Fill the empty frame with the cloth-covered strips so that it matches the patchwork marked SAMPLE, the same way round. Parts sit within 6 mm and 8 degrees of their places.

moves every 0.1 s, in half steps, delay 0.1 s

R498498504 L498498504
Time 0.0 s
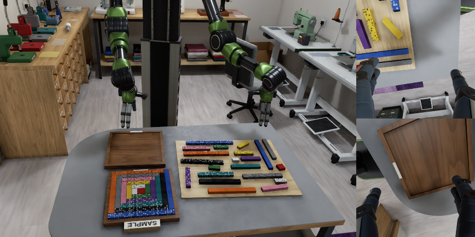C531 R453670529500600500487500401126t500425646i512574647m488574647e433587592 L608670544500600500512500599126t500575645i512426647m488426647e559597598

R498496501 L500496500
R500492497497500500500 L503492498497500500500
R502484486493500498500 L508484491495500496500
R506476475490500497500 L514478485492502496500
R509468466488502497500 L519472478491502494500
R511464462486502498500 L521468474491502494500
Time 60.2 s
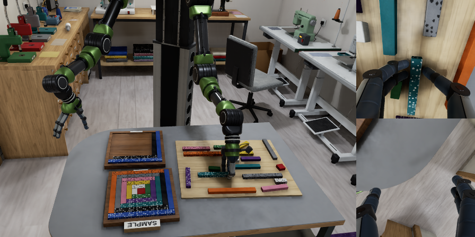C531 R390683515493598481438481424126t500425646i512574647m488574647e407607594 L562700475500600500509500400024t500521645i512480647m488480647e539633575

Lt500495500i500505500m500505500
Lt500500499i500502500m500499500
Lt500497499i500503499m500503499
Lt500493498i500505498m500505498
Lt500490497i500506497m500507497
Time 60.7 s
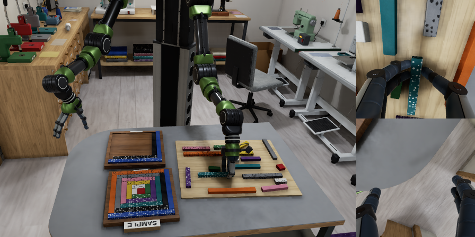C531 R390683515493598481438481424126t500425646i512574647m488574647e407607594 L562700475500600500509500400018t500518645i512484647m488484647e539633575

Lt500491497
L500496503t500491497i500507498m500508498
L500492503i500507498m500508498
L500486503
L497480502
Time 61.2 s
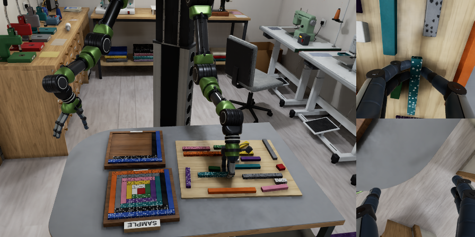C531 R390683515493598481438481424126t500425646i512574647m488574647e407607594 L562700475500600500509500400015t500517645i512484647m488484647e539633576

L490466503500506500500
L478454507502516499500
L456448511504534499500
L430450517507552500500
L401458522509576498500
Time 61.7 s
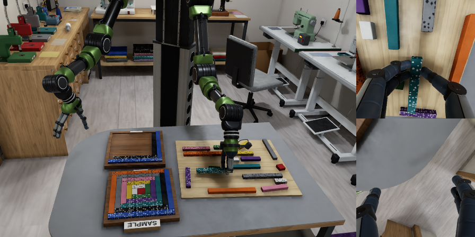C531 R390683515493598481438481424126t500425646i512574647m488574647e407607594 L559694475501600501502501400015t500517645i512484647m488484647e538633577

L379464526512594499500
L362474529512608496500
L353482531512616496500
L347488533511620494500
L347492533511620492500
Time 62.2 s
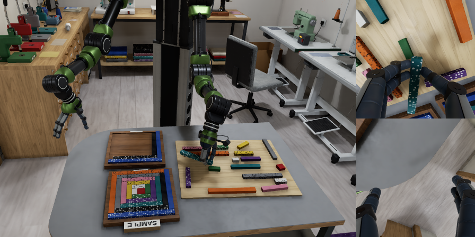C531 R390683515493598481438481424126t500425646i512574647m488574647e407607594 L537687480506600507444509418015t500517645i512484647m488484647e533634577

L345496534507620490500
L345498534506622488500
L347498536504622489500
L347498536503622488500
L349500536500620487500
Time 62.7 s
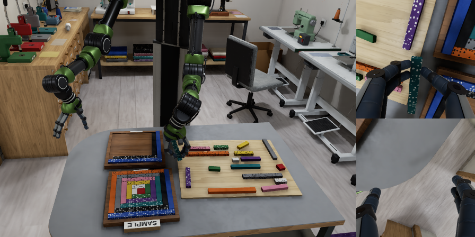C531 R390683515493598481438481424126t500425646i512574647m488574647e407607594 L507687486518598502403518486015t500517645i512484647m488484647e523632574

L349502536499620488500
L351506538496620488500
L351506538494620489500
L353508538491618492500
L359510536491612494500
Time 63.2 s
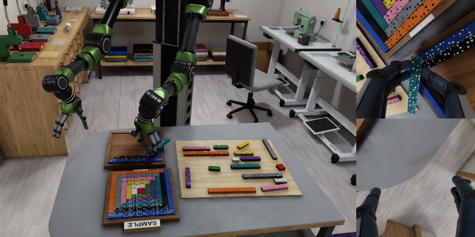C531 R390683515493598481438481424126t500425646i512574647m488574647e407607594 L477688492521596482426528561015t500517645i512484647m488484647e510630572

L374510533492600496500
L395510527493584498500
L423508521494562499500
L448506514496542498500
L473504511497524500500
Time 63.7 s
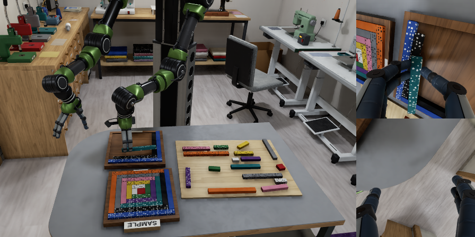C531 R390683515493598481438481424126t500425646i512574647m488574647e407607594 L453690497507594467480534592015t500517645i512484647m488484647e500627572

hold
hold
L500498503
hold
hold
L496512501499498498500
